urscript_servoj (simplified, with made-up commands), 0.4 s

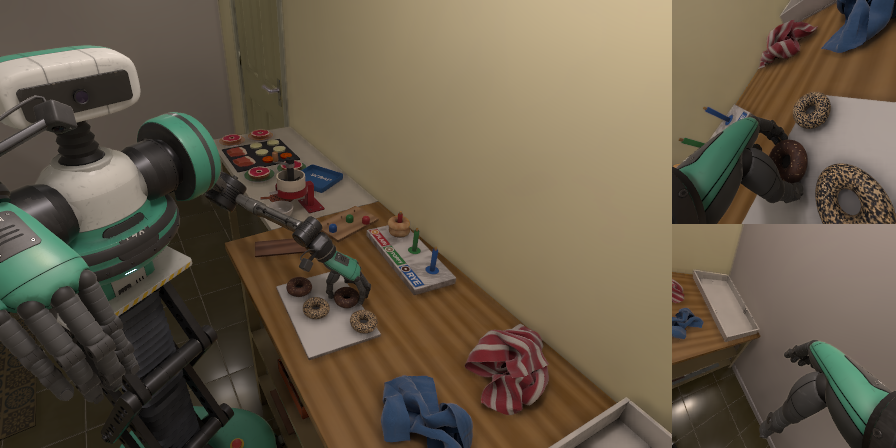R joints -5 132 36 100 117 -71 33, 448 -262 537, 0 0 -100, 100 0 0, 96, tips 15 -12 123, 21 106 124, 4 106 125, -13 107 122, -28 104 102. L joints -29 37 13 124 16 -64 37, 356 386 32, 0 2 -100, -93 -37 -1, 68, tips 16 -6 125, 23 -88 126, 6 -89 126, -10 -40 66, -22 -39 60. Torso joints 372. Base. Camera 785 -367 841, -44 71 -55, 85 53 0
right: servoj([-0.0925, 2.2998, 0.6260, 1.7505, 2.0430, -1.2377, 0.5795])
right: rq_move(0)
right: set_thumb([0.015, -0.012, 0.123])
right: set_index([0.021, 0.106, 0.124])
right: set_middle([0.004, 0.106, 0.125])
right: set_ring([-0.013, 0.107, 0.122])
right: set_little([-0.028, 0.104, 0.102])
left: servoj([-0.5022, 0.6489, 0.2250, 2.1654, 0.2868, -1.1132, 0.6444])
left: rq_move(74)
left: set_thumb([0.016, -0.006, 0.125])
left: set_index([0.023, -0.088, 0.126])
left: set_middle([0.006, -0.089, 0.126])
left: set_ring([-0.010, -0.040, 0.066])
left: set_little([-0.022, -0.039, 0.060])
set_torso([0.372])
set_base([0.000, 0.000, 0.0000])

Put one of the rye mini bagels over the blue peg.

left: servoj([-0.5031, 0.6490, 0.2253, 2.1659, 0.2874, -1.1135, 0.6443])
left: rq_move(120)
left: set_thumb([0.016, -0.011, 0.124])
left: set_middle([0.006, -0.087, 0.125])
left: set_ring([-0.010, -0.040, 0.063])
left: set_little([-0.021, -0.039, 0.058])
set_base([0.000, 0.000, -0.0006])
